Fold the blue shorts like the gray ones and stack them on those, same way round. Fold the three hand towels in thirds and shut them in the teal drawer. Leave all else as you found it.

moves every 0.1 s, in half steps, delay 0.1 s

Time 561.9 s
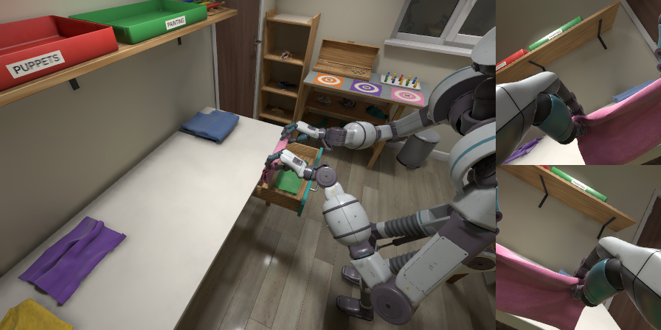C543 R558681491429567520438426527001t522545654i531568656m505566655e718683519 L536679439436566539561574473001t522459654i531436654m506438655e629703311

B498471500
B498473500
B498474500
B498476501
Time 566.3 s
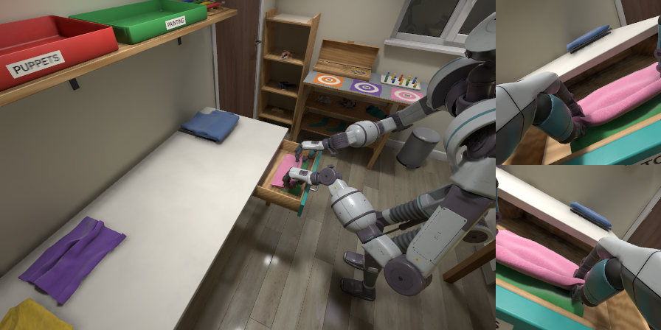C543 R590733508469595502413470539001t522544654i531567656m505565654e735682545 L567731457477595522587530462001t521460654i529437654m506439655e648702329

hold
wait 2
R499498502 L500498500
R499492502500500500500i497472487 L498494500i499523489m501513493
R498492500t503531488i498479491m502492496 L496492501500500498500t504466487i500516492m500507495
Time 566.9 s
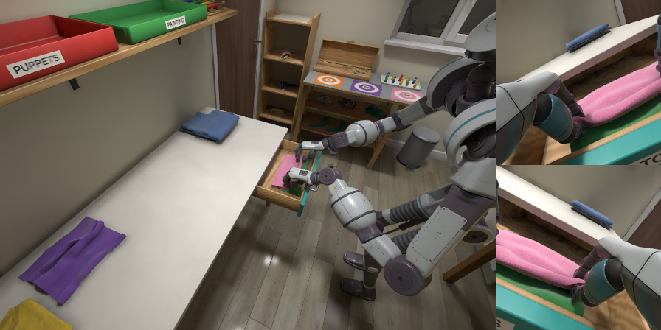C543 R590732508469595502413471539001t522544654i531567656m505565654e735682545 L567731457477595522587530462001t521460654i529437654m506439655e648702329

R498494500t501517495i498491496m501497498 L498494500t502480495i500505498m500500498
R498496500t499502499i498503499m501505500 L498494500t500494498i499494500m499492499
R498494500t499505499i498500499m500502500 L498494500t499492499i498497500m500495500
R498496500t499502499i499502498m500504500 Lt500495499i498495500m500493500
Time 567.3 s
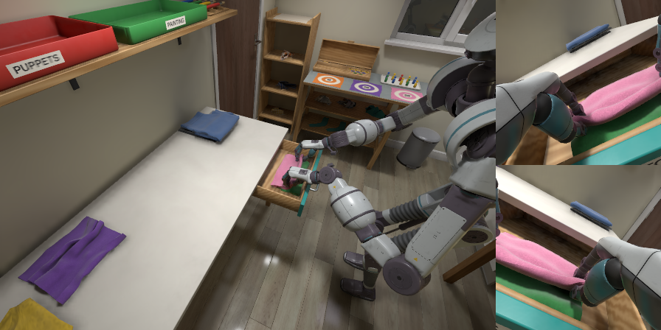C543 R590731508469595502413471539004t522544654i530570656m506568655e735682546 L567730457478595522588529462005t521459654i531433655m506435654e647702329

R499496502t500503499i500499498 L498496500t500494499i499498499
R499496502t500499499i500503498m500506499 L498496500t500498498i499495499m501492500
R498494500t500501499i500500499m500503499 L498496500t500496498i499499499m501497500
Rt500497499i500503499m500505499 L498496500t500500498i499497499m501495500
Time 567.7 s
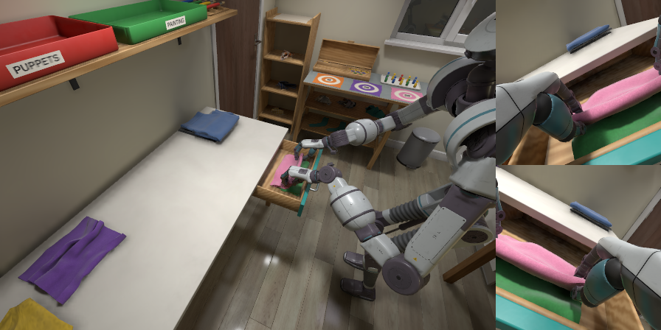C543 R589730508469595502413471539009t521544653i530574654m506574654e734681546 L567729457478595522588529461010t521456653i529425655m506425654e646702329

R498494500t500497499m500502500 L498494500t500501499i500498499m500498500
R500488500t500492499i500507499m500504500 L500488500t500506499i500494499m499496500e489496499
R500482500t500495500i500504501m500502501 L500482500i501496500m499499500
R502476500t500494501i500505502m500505501 L500476500t501508501i501495501m500496500
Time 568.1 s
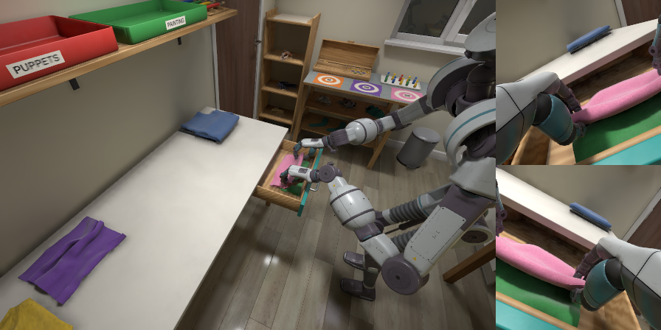C543 R589728508469595502413471539016t521540652i530576653m506577654e734681546 L566727457478595522588529462015t521458652i529422654m506422654e645702329

R500468500t500496501i500503501 L502470500t500506501i501498501m500497500
R500462500t500494501i500506500m500507500e494486516 L502464500t500507501i500496501m500494500
R500460500t500499500i500501500m500501500 L500460500t500503501i500499500m500498500
R500458500503500503500t500497500i500503500m500503499 L498456500501500504500t500505500i500496500m500495500
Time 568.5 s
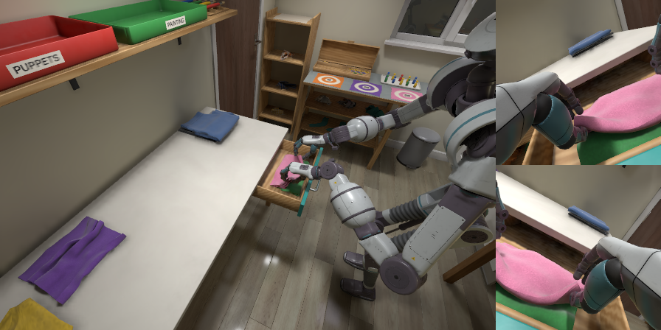C543 R589721508469595502413470539030t521533653i530584654m506584655e733678549 L567720457478595522587529462029t521467653i530417655m506417654e643701330

R498454500504500509500t500499500m500501500 L497454503502500510500t500501500i500499500m500499500
R493448504505500511500t500495500i500505500m500505500 L493448504505500511500t500504500i500496500m500496500e490498501
R489444505505500511500t500498500i500501500m500501500 L487442505505500511500t500501500i500499500m500499500e482496503
R482438509505500511500t500496500i500503500m500504500 L481436507505500511500t500504500i500496500m500496500e479494507
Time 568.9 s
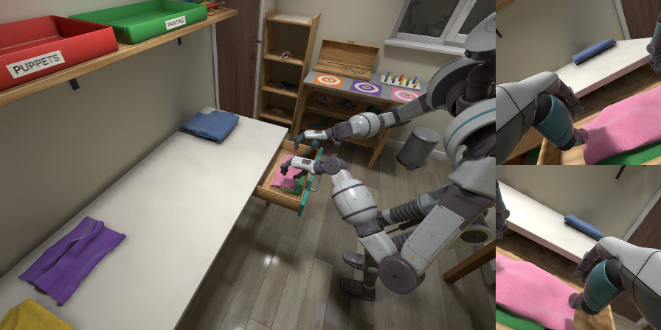C543 R588712509464593504414465538034t521531653i530586654m506585655e733678550 L566711457473593523586535462034t521469653i530415655m506415654e642701330

R478432510505500511500t500499500i500501500m500501500 L478432510505500511500t500501500i500499500m500499500e476496512
R474424511505500513500t500495500i500504500m500505500 L474426511505500513500t500504500i500496500m500496500e471494516
R474424511505500511500t500499500i500501500m500501500 L472422513505500513500t500501500i500499500m500499500e466494519
R470416514505500511500t500496500i500504500m500504500 L469416514505500511500t501505500i500496500m500496500
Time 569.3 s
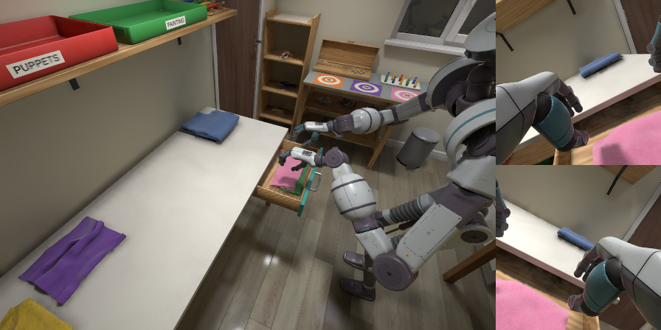C543 R583696511455589508418456536042t521527653i530589655m506590655e729676553 L560695460464589527582544464042t521473653i530411655m506411655e635699333

R470418514505500511500t501494500i500506500m500506500e467486517 L470418514504500509500t501507500i500494500m500493500
R480448509t501493500i500506500 L480446509504500507500i500494500m500494500
R492480502i500504500 Lt500504500
R500498500t500498500
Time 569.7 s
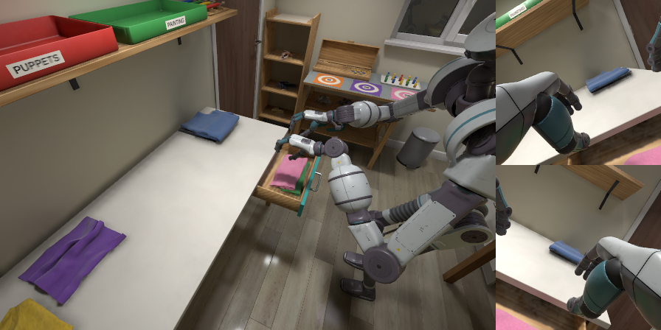C543 R578683513451586510421450535052t521522653i530595655m506595655e724674555 L555681462459586530579550465053t522479653i530405655m506405655e629698337

R500498500500500502500
hold
R500502500
hold
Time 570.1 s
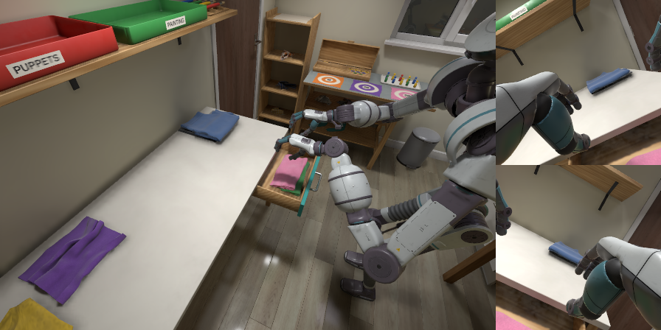C543 R578682513450586511421450535055t522520653i530596655m506596655e724674555 L555681462459586530579550465055t522480653i530404655m506404655e629698337

B500501500
B500503500
B501506500
B501509500
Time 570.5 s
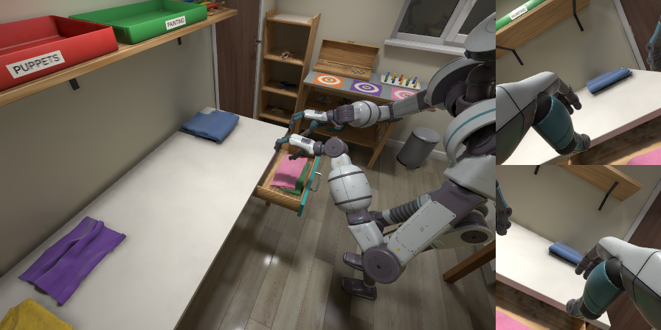C543 R578683513450586510421450535055t522520653i530596655m506596655e724674554 L555681462459586530579550465055t522480653i530404655m506404655e629698337

B501511500
B501513499
B502515499
B502518499
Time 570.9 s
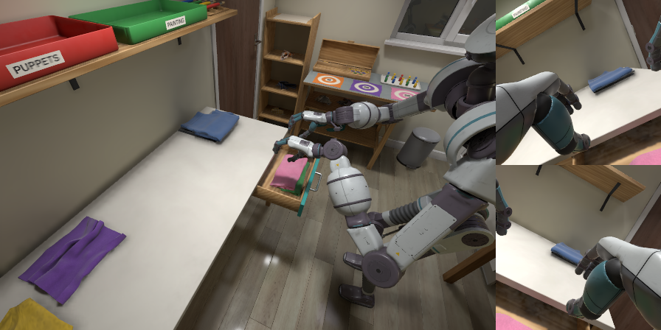C543 R576683509450586511421450535055t522520653i530596655m506596655e722674550 L553681458459586530579550465055t522480653i530404655m506404655e627698333

B503520500
B503522500
B503524500
B503527499
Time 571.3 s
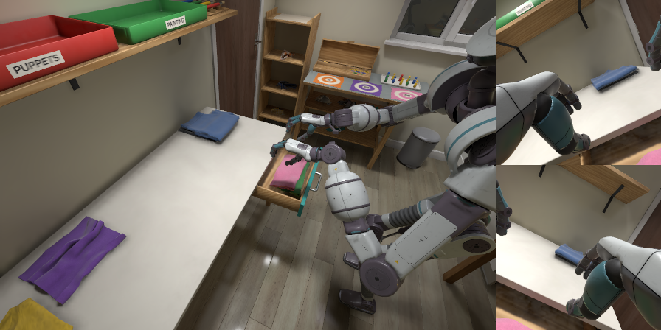C543 R572683502450586511421450535055t522520653i530596655m506596655e718674543 L549681451459586530579550465055t522480653i530404655m506404655e623698326

B503529499
B503530499
B503531499
B504533499
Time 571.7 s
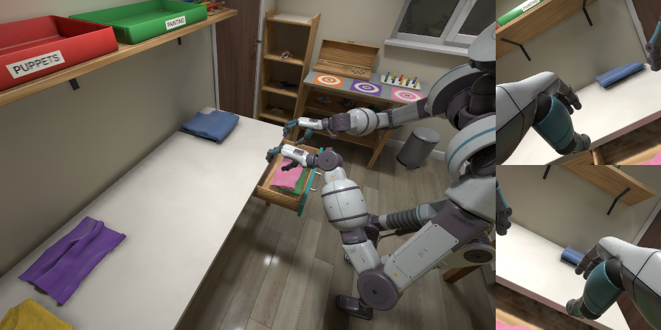C543 R566683492450586511421450535055t522520653i530596655m506596655e713674533 L543681441459586530579550465055t522480653i530404655m506404655e617698316

B504535499
B504537499
B504538499
B504538499
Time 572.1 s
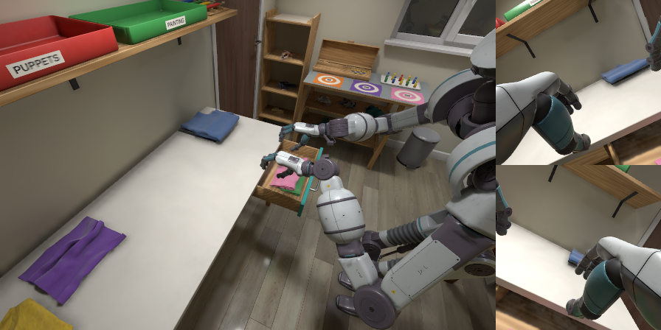C543 R559683480450586511421450536055t522520653i530596655m506596655e706674520 L536681429459586530579550464055t522480653i530404655m506404655e610698303

B505539499
B505540499
B505541499
B504542499
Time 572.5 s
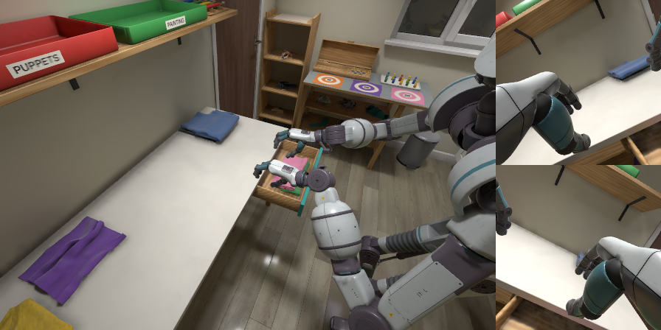C543 R551683465450586511421450536055t522520653i530596655m506596655e696674502 L527681414459586530579550464055t522480653i530404655m506404655e599698286

B505542499
B505542499
B505542498
B504542498
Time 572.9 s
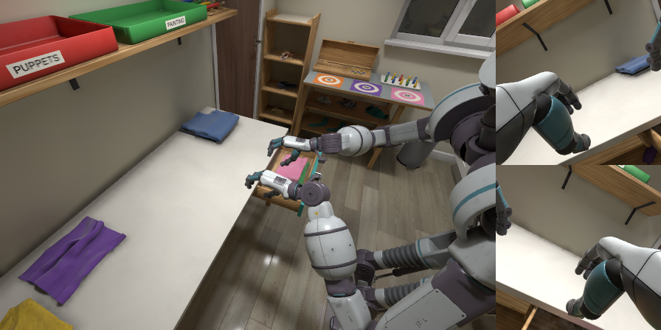C543 R543682451450586511422450536055t522520653i530596655m506596655e690674491 L520681400459586531579550464055t522480653i530404655m506404655e592698274

B505542499
B505542499
B505541499
B504540499
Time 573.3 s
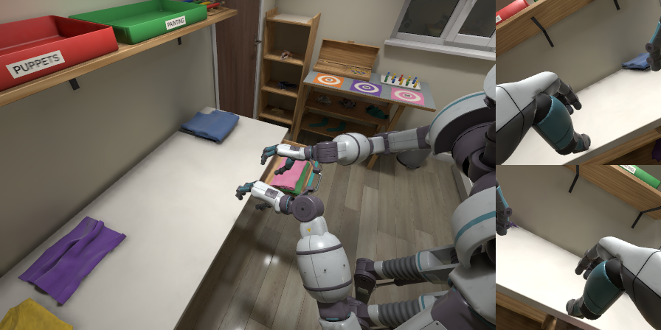C543 R534682435450586511422450537055t522520653i530596655m506596655e680674472 L510681384459586531578550464055t522480653i530404655m506404655e581698256

B504539499
B504539499
B504538499
B504537499
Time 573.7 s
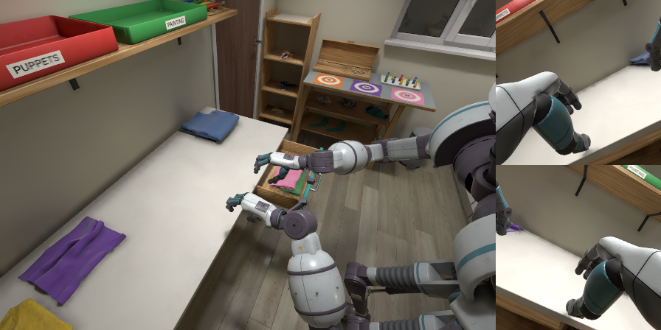C543 R526682421450586512422450537055t522520653i530596655m506596655e672674457 L502681370459586531578550463055t522480653i530404655m506404655e573698242

B504535499
B504534499
B504532499
B504530499
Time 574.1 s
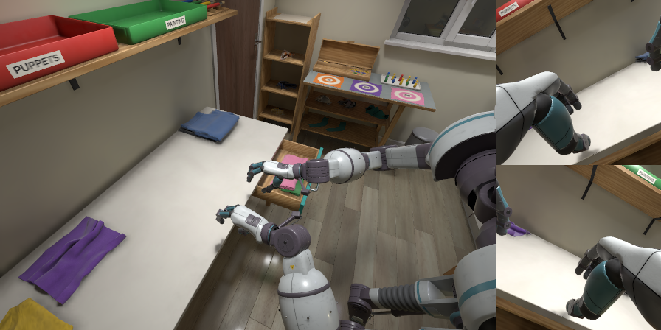C543 R519683408450586512422450537055t522520653i530596655m506596655e665674445 L495681358459586531578550463055t522480653i530404655m506404655e565698230

B503528499
B503527499
B503525499
B503523500
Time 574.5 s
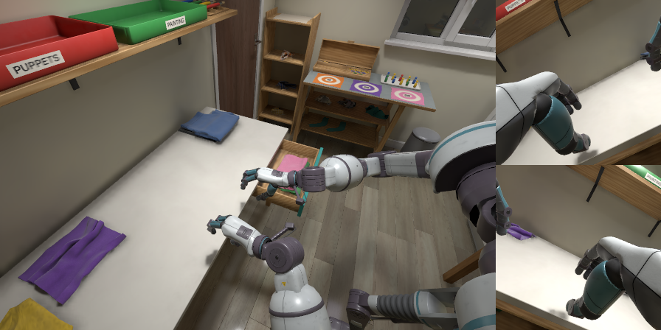C543 R513683399450586512422450537055t522520653i530596655m506596655e660674435 L489681348459586531578550463055t522480653i530404655m506404655e559698220

B502520500
B502518500
B502516499
B501514499
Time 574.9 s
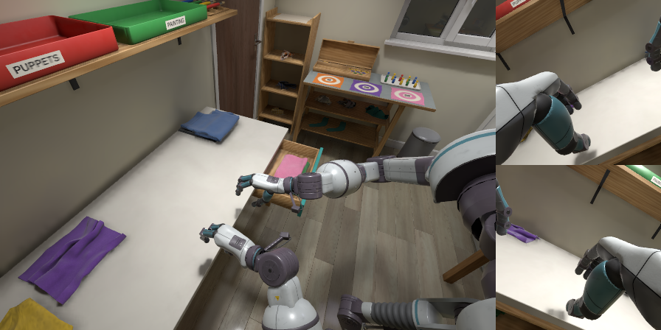C543 R509683392450586512422450537055t522520653i530596655m506596655e656674428 L485681341460586531578550463055t522480653i530404655m506404655e555698213

B501511500
B501509500
B501507500
hold
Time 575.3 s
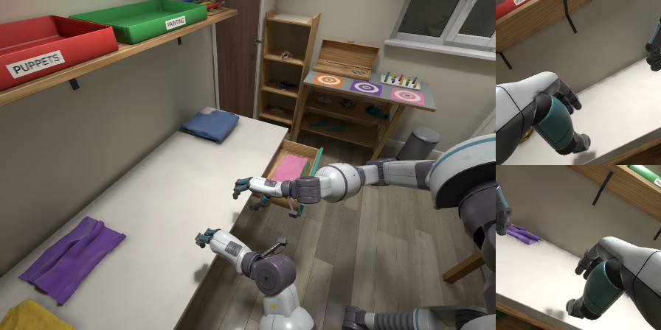C543 R507682388450586512422450537055t522520653i530596655m506596655e654674426 L483681337460586531578550463055t522480653i530404655m506404655e553698210

hold
hold
hold
hold
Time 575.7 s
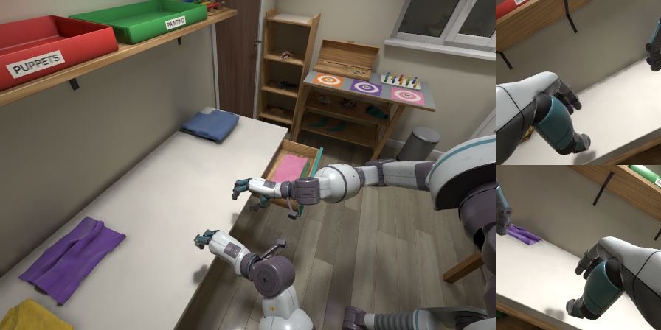C543 R507683388450586512422450537055t522520653i530596655m506596655e654674425 L482681337459586531578550463055t522480653i530404655m506404655e553698210

hold
R480496493500498500500 L482496494500498500500
R459492486500494500500 L462492489500494500500
R439490480 L442490482
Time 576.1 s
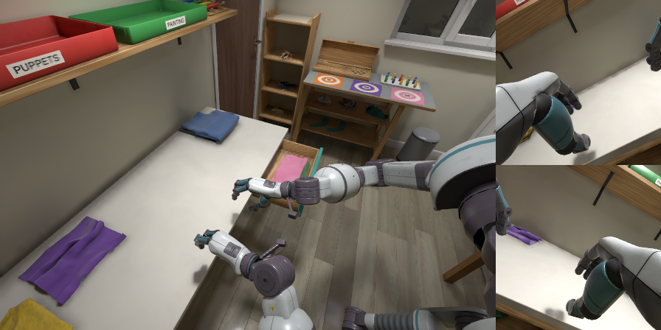C543 R504682386450586511422450537055t522520653i530596655m506596655e650675424 L480681336459586531578550464055t522480653i530404655m506404655e552698210

R431492479500498498500 L432492478500498498500
R421492473e407520474 L421492473
R414490470500500498500e399516470 L416492472500500498500e453466477
R405490468500500498500e396514463 L410490469
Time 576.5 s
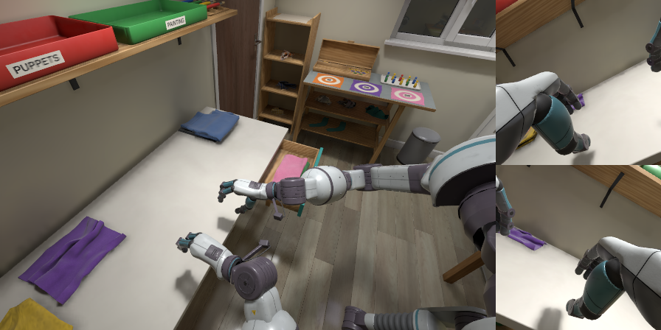C543 R491681382451587510420451535055t522520653i530596655m506596655e637679421 L468679332459586529579549465055t522480653i530404655m506404655e546694208

R400490466e395510459 L405490468500500498500
R400494466500500498500 L403496467
R399494468 L401494468500502498500
R401494468 L403494469
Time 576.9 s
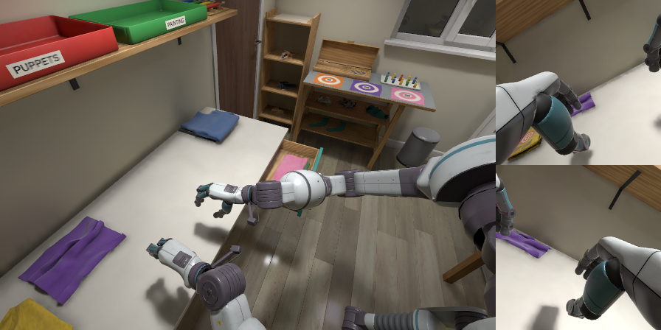C543 R471679376453588510420452536055t522520653i530596655m506596655e615681413 L448678326461587529580548464055t522480653i530404655m506404655e536687204

R405496468500500500500e411492459 L408496472500500498500
R411498473500500498500e416486462 L411500473
R412498477497500497500e420482461 L414500477500500498500
R414502477497500497500e426482459 L416502478499500496500
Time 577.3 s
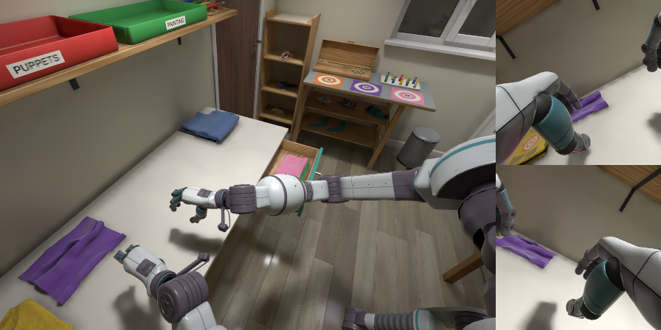C543 R449678369455589510419454536055t522520653i530596655m506596655e592678401 L426677319462588528581546464055t521480653i530404655m506404655e526678203

R414504477498500499500e428478459 L416504478499500496500
R414506477500500498500 L416506478499500496500
R414504479499500496500 L416506480499500496500
R416508478497500497500 L417508482499500496500
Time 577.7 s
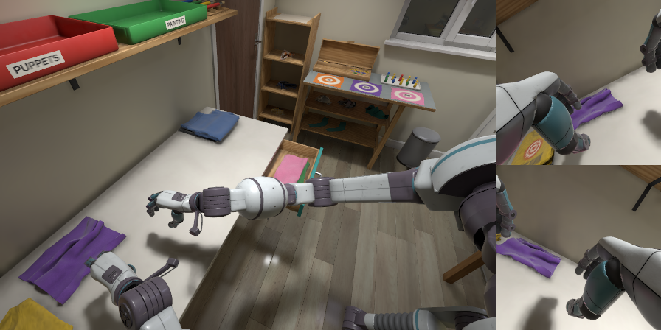C543 R430679364457590508417457536055t522520653i530596655m506596655e576673392 L409678315465590527582543463055t521480653i530404655m506404655e518671205

R418510480497500497500 L417510482499500496500
R418510480e437464456 L417510484497500497500
R417510482498500499500e435460457 L420512485497500497500
R419512483497500497500e438458450 L420512485
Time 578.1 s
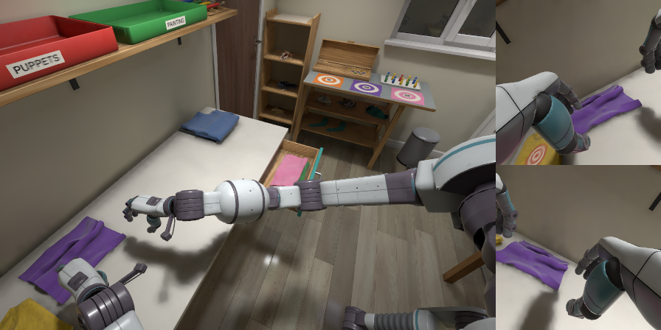C543 R415681360460591507416460537055t522520653i530596655m506596655e565668385 L394679311468591526584540462055t521480653i530404655m506404655e512666209

R426514484e442460451 L427516488499500496500
R452506490 L453508493
hold
hold
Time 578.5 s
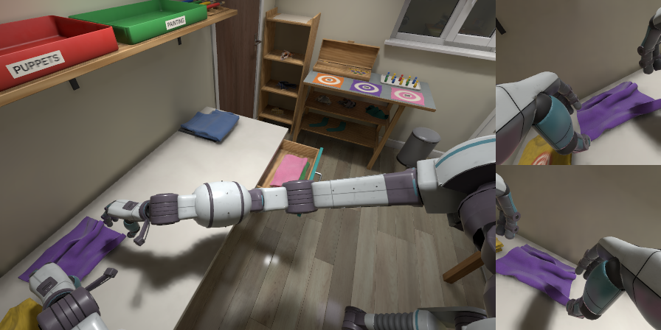C543 R400684356462592506415463537055t522520653i530596655m506596655e554659376 L379682309471592525585537462055t521480653i530404655m506404655e506660215

hold
R500500502 L500500500
hold
R483510506500500502500 L483510504500500502500
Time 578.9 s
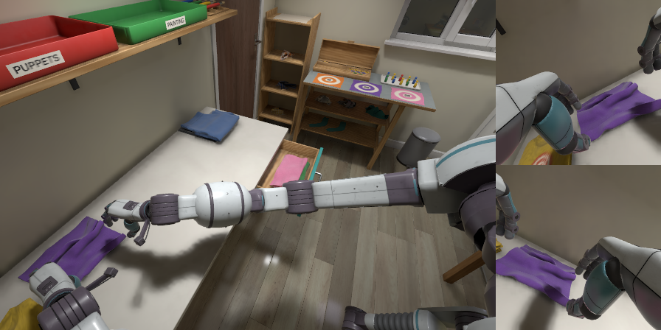C543 R401683357461592506415462537055t522520653i530596655m506596655e554660376 L379682309470592525585538462055t521480653i530404655m506404655e506660215

R456518515503500505500 L458518515502500508500
R438526522504502509500 L442526523505500511500
R437532520505502511500e467468467 L440532524505500513500
R447534518505500513500e472466480 L449534517505498513500
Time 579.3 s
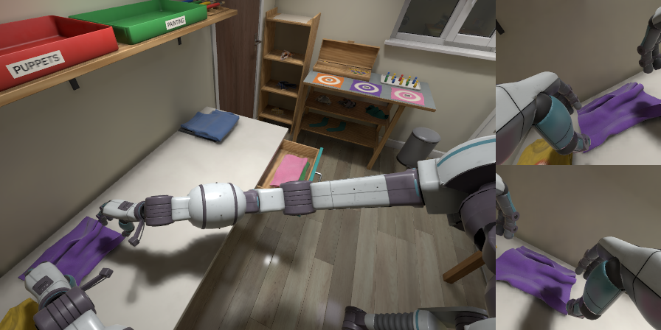C543 R392687360458590508417458537055t522520653i530596655m506596655e548654370 L370685312466590527583543463055t521480653i530404655m506404655e503659224

R458530515505500513500e476466486 L462532514505498513500
R469528510503500514500e480472487 L472530511503500512500
R479532505502500510500e483478484 L479532505502500510500
R484534504504500507500e486482485 L483534504504500509500
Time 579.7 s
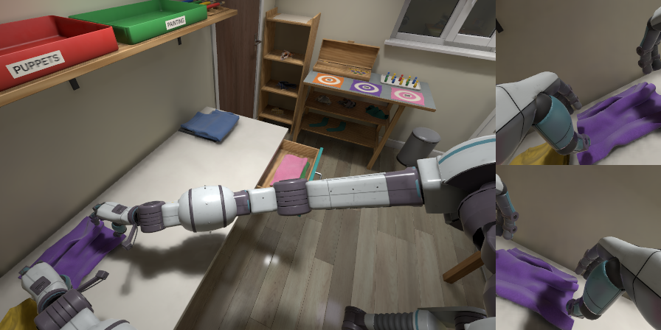C543 R383693363450586511421450536055t522520653i530596655m506596655e544648367 L362692315459586530579550464056t521480653i530404655m506404655e502658231

R488534501504500507500e488486485 L488534503504500507500
R492532500e490490484 L492532502501498506500
R496528501e492490485 L496526501
R500526500e494492485 L500526502500500502500
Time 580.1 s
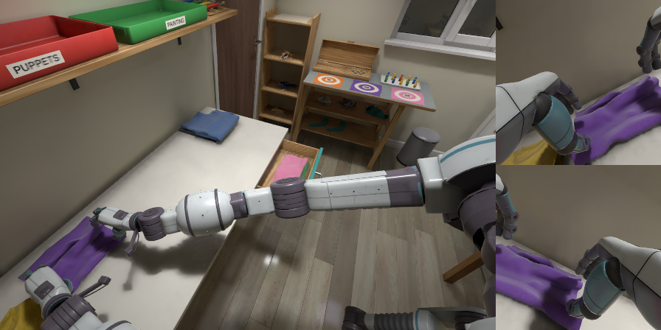C543 R381699363447584512423446534055t522520653i530596655m506596655e542646364 L360698315455584531577554466055t521480653i530404655m506404655e502659233

R500524502e494494485 L500524500
R500518500e495496489 L500518500
R500510500e497498495
Rt500498500e500500498 L498502500
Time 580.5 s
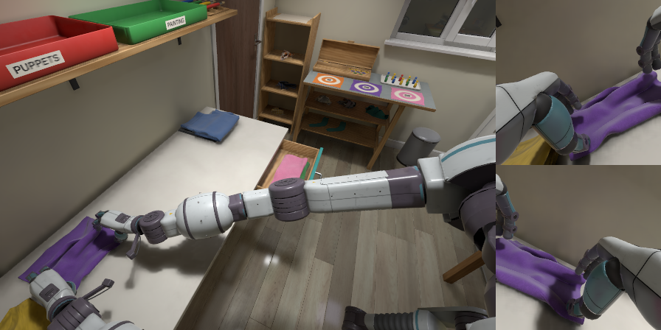C543 R381704363447584512423446534053t522522653i530596655m506596655e540644361 L360703315455583532576555466055t522479653i530404655m506404655e503659234

hold
Rt500497500 Lt500501500
R498502500500500502500t500497500 L500502500
R498504500t500496501
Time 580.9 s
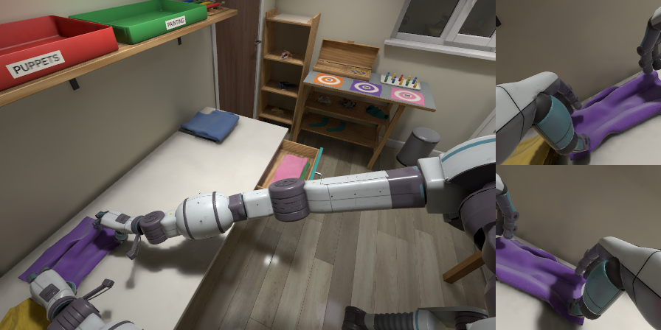C543 R381704364447584512423446534054t522521653i530596655m506596655e540644361 L359703315455583531576555466055t522479653i530404655m506404655e502659235

L500504500t499502501
hold
R500504500
Rt500496500 L498506500
Lt500503500
R498506500
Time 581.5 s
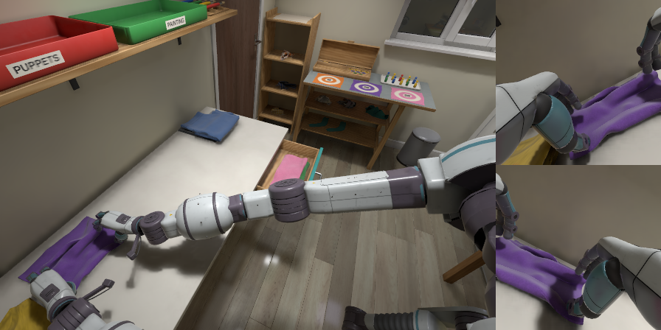C543 R381704363446584512423446534054t521521653i530596655m506596655e540645361 L360703315455583532576555466055t521479654i530404655m506404655e502659235

hold
Rt500495500 Lt500504500
Rt500495500
hold
L500506500t500504500
R500506500t500494500
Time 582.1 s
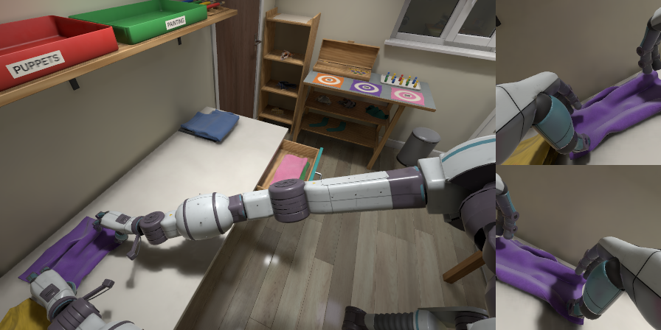C543 R381705363447584512423446534055t521521653i530596655m506596655e540644360 L360703315455583531577555466055t521479653i530404655m506404655e502659235

hold
L498506500t500505500
hold
Lt500505500
Lt500505500
R502504501 L502506501
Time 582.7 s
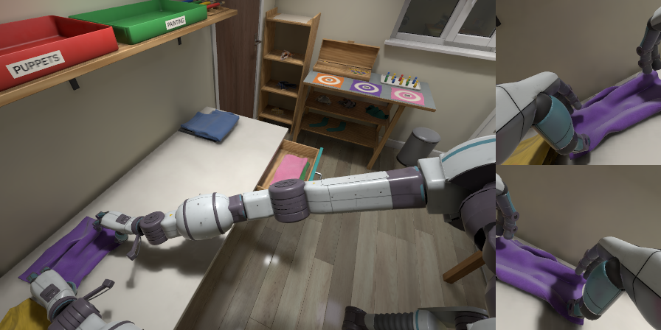C543 R381705363446584512423446534055t521521653i530596655m506596655e540645360 L360703315455583532576555466055t521480653i530404655m506404655e502659235

R515504502t500493501e516514537 L515506502t500506500
R533506506e529522567 L533506506
R552508509t500494501e545532588 L551506508
R565508510e555538593 L564506508
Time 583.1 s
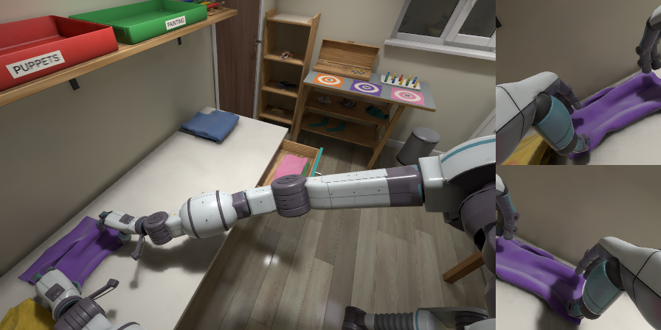C543 R386704364446583513424445534056t522519654i530596655m506596655e546648372 L366703316455583531576555466056t521480653i530404655m506404655e507666232

R571508511 L568506509
R568508509 L566506508t500506501
R567508510t498493500 L566506508
R569508511t497494500 L568506507
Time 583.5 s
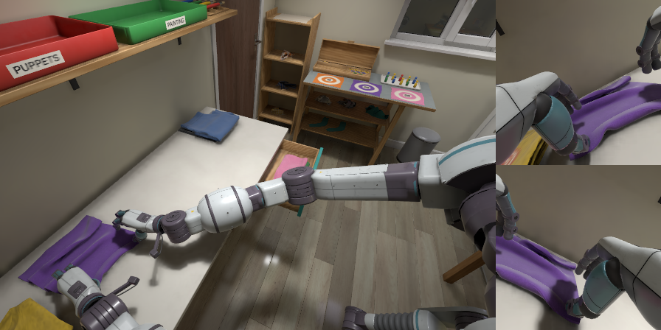C543 R399704366446583513424445535055t523520654i530596655m506596655e555654385 L378703318454583531576555466056t521480653i530404655m506404655e515675228

R569508511500500498500 L568508509t501506501
R569508511 L568508509
R569506511t497493500 L567508512
R569508511 L567508510
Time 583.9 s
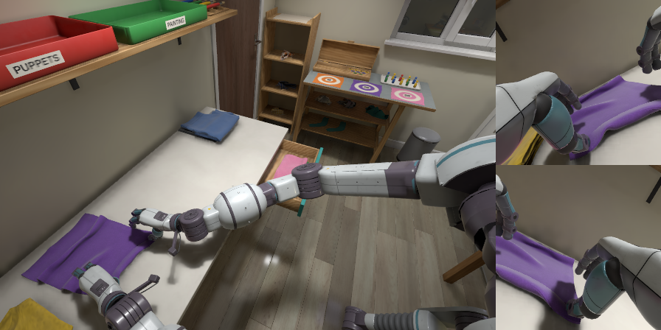C543 R415704368446583512424446535055t522520654i530596655m506596655e569661399 L394703320454583531576555466055t521480654i530404655m506404655e528686224

R569508511 L569508511
R565508510 L567508510
R552508509 L551508508t501507500
R535508508 L534508506
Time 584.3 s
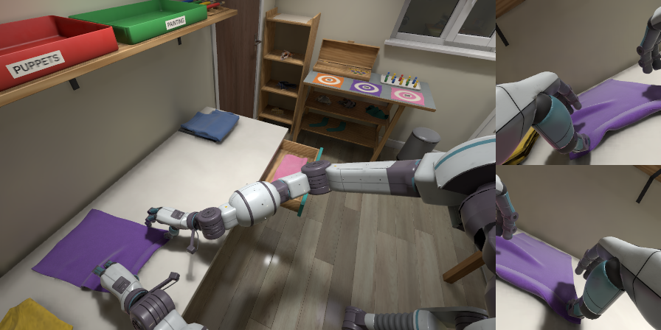C543 R427704369446583512424446535056t521520653i530596655m506596655e578664405 L406703321454583531576555466055t521480654i530404655m506404655e536691223

R517508504t498494499 L517508502
Lt501507500
hold
Rt498494500
R504506501 L502506501
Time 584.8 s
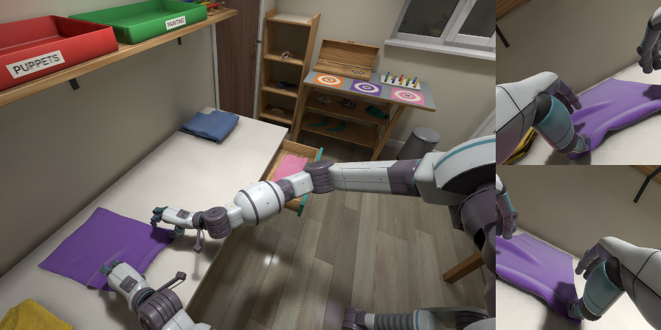C543 R430704370446584512423446535056t521519652i530596655m506596655e582665408 L409703322454583531576555466056t522480653i530404655m506404655e539694223

R517506504t498494501e514498513 L517506504
R537506507e529500524 L535506508t501507500
R557506512e545506532 L555506513e538522496
R570508515e557508537 L568506516e547526496
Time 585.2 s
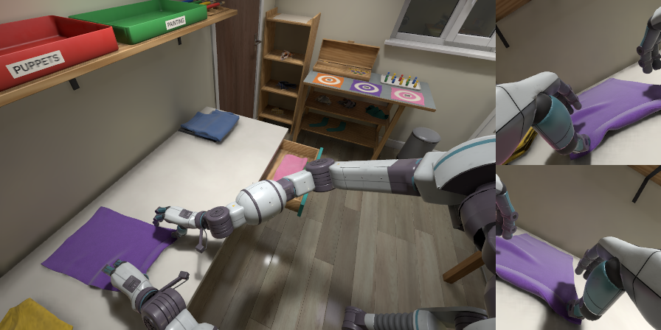C543 R435704370446584512423446535056t521520653i530596655m506596655e587665412 L414703323455583531576555465056t521481653i530404655m506404655e544696222

R574506516e561506538 L574506514
R574506516t499493501e563504538 L574506514
R574506516e563502536 L572506515
R574508516e563502536 L572506515t500506501
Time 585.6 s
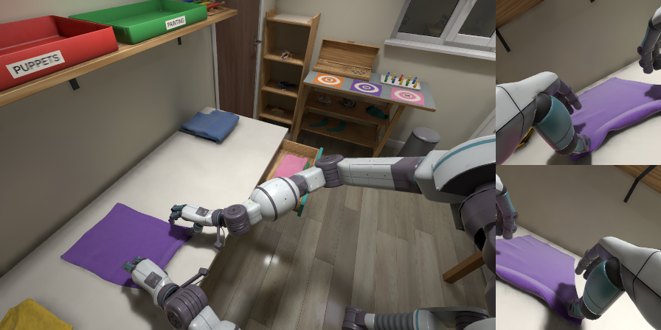C543 R450704373446583512424446535056t521519653i530596655m506596655e599666420 L429703326454583532576555466057t522481653i530404655m506404655e554701222

R576508516e562500534 L574506514
R576508516t498494500e564498531 L574506516
R574506516e563494529 L574504516
R574506514e563492529 L574506516
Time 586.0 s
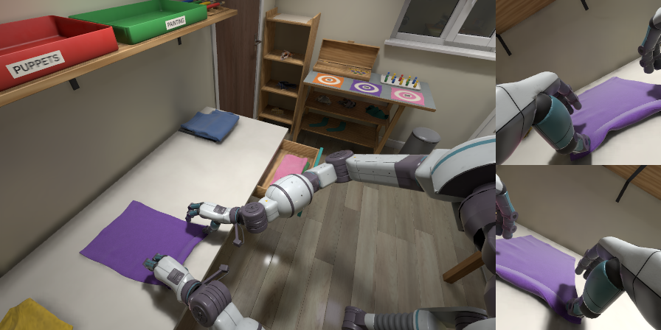C543 R465704376446583512424446535055t522520654i530596655m506596655e612665426 L444703329454583532576555465057t521481653i530404655m506404655e566706222

R576508514e565492529 L574506516t501505500
R572506515e562490525 L570506515
R557506512t498493499e551490520 L554506511
R539506509 L537506509
